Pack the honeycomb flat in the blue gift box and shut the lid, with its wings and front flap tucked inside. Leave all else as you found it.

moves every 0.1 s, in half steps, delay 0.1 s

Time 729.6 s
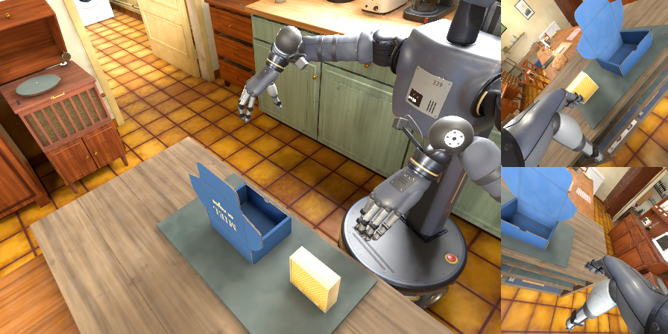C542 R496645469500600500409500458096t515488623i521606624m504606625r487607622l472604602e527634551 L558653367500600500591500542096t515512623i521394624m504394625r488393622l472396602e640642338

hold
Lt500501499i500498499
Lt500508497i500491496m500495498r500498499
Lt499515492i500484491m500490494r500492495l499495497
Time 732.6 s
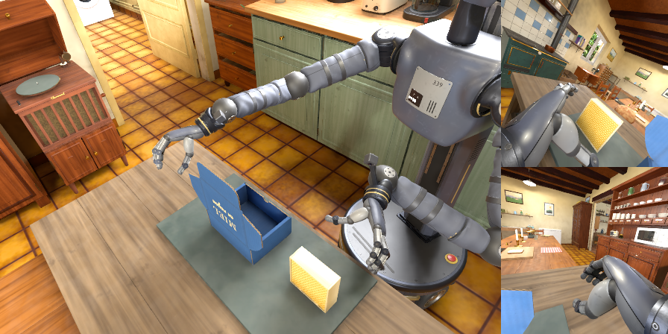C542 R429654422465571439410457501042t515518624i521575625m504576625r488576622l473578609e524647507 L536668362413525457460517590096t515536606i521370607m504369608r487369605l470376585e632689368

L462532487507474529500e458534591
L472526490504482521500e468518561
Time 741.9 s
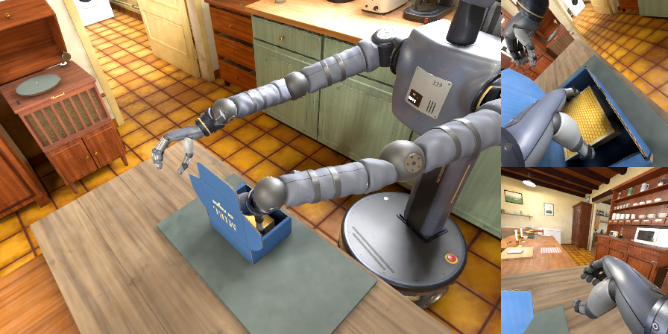C542 R429654422465571440410457501042t515518624i521575625m504576625r488576622l473578609e524647507 L482683392499600495565497424096t502503623i524383617m504385619r485385616l472395602e572634391

Lt497514495i501488492m500494499r499491496l498496498
Lt499520493m500496500r500494497
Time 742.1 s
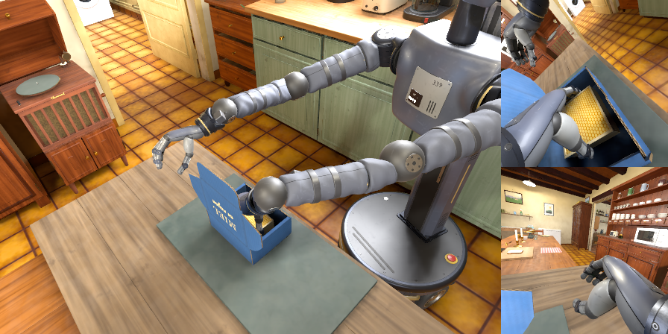C542 R429654422465571440410457501042t515518624i521575625m504576625r488576622l473578609e524647507 L483683392499600495565497424096t500505623i525376613m504379619r485378614l471391600e572634391

L501504498t500507498i499501502m500499502r501500501
Lt501497501i499505504m500502503r501503503
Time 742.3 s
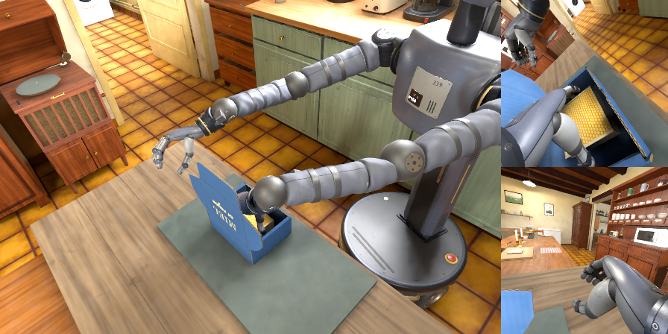C542 R429654422465571439410457501042t515518624i521575625m504576625r488576622l473578609e524647507 L483682392499600495565497424096t499518618i525371610m504377618r485375612l470391599e572634391

Lt501492503i499505504m500502503r501504504
Lt501494503i499505504
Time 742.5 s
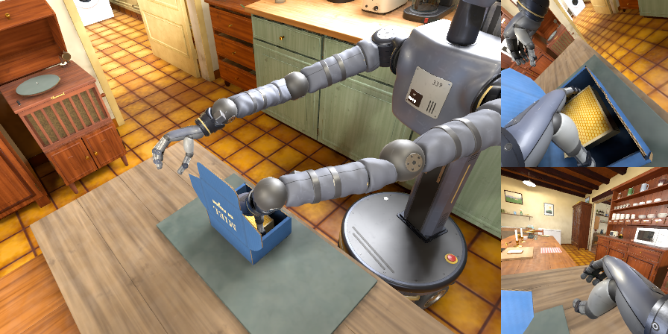C542 R429654422465571440410457501042t515518624i521575625m504576625r488576622l473578609e524647507 L483683391499600495566497425096t500515619i524375613m504378621r485377614l470391599e572634391

Li499505504
Lt501499501i499504503
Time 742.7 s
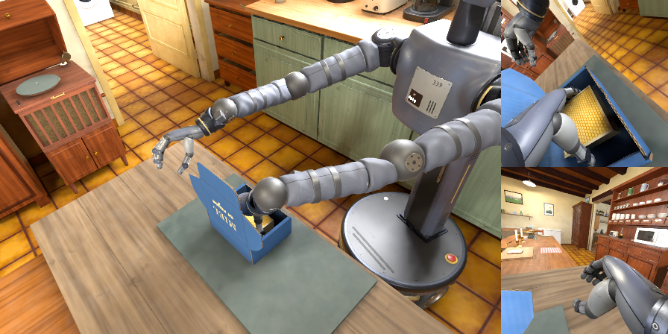C542 R429654422465571439410457501042t515518624i521575625m504576625r488576622l473578609e524647507 L483683392499600495565497424096t500511621i524376615m504378622r486378616l470391599e572634391

hold
Li499505503
Li499506503
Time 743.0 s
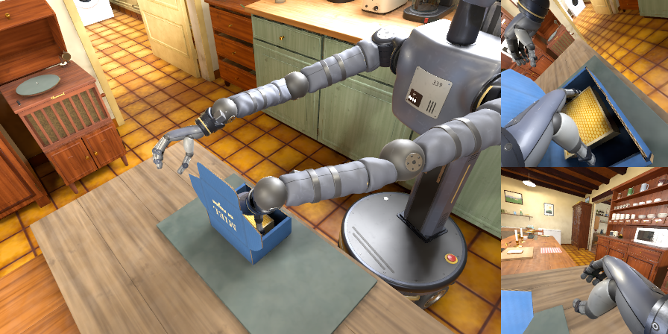C542 R429654423465571439410457501042t515518624i521575625m504576625r488576622l473578609e524647507 L482683392499600495565497424096t501511621i523377616m504378622r486379616l470391599e572634391

L503500499
L503492499i499506503
